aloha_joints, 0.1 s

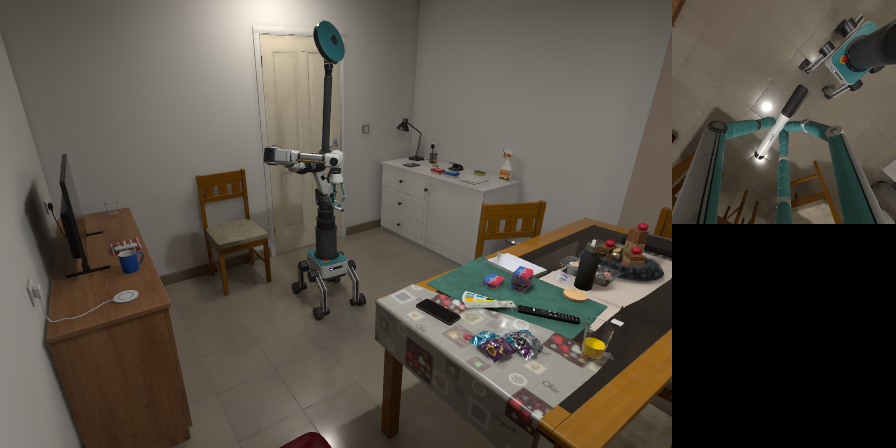R joints 129 50 -112 109 -71 86 130, 475 -166 965, 0 0 -100, -26 97 0, 9, tips 0 -21 199, 5 3 199, -6 3 199. Torso joints 253. Base. Camera 2369 -1190 1718, -82 44 -37, 48 88 -1
[2.249, 0.870, -1.962, 1.908, -1.231, 1.502, 2.262, 0.05, 0.000, -0.021, 0.199, 0.005, 0.003, 0.199, -0.006, 0.003, 0.199, 0.253, 0.000, 0.000, 0.000]

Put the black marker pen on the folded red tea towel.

[2.250, 0.870, -1.962, 1.908, -1.232, 1.502, 2.263, 0.00, 0.000, -0.008, 0.196, -0.003, -0.008, 0.194, -0.001, -0.006, 0.196, 0.253, 0.036, -0.054, -0.124]
